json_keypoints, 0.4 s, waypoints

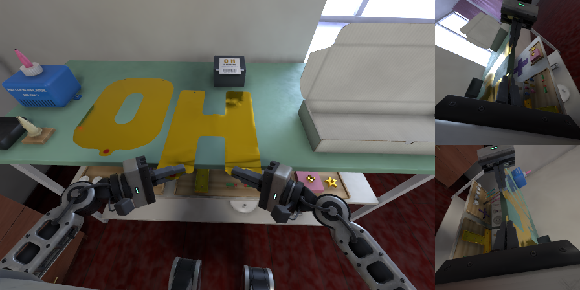R 358 -17 5, 44 88 -18, 34 3 94, 2. L 349 129 6, 53 -83 -17, -34 -2 -94, 2. Base. Camera 116 8 405, 63 7 -77, 10 -99 0
{"right": {"points": [305.7, -122.7, 27.3, 354.4, -17.3, -5.1, 361.7, -16.7, 15.3]}, "left": {"points": [286.2, 228.6, 26.7, 345.7, 128.4, -4.2, 353.0, 128.9, 16.2]}, "base": [0.0, 0.0, 0.000]}

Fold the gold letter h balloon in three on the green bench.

{"right": {"points": [305.8, -122.5, 34.6, 353.7, -17.1, 1.6, 361.1, -16.5, 20.2]}, "left": {"points": [286.1, 228.3, 34.5, 344.7, 128.0, 2.7, 352.2, 128.5, 21.4]}, "base": [0.0, 0.1, 0.000]}
